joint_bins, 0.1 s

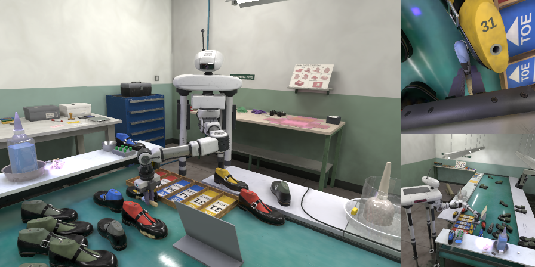R joints -8 89 96 87 89 88 60, 691 -318 731, -5 6 -100, -66 75 8, 14. Torso joints 522. Base. Camera 1774 -180 1326, -97 8 -24, 8 100 2

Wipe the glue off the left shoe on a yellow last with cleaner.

123 128 128 131 128 127 124 1 128 128 128 128
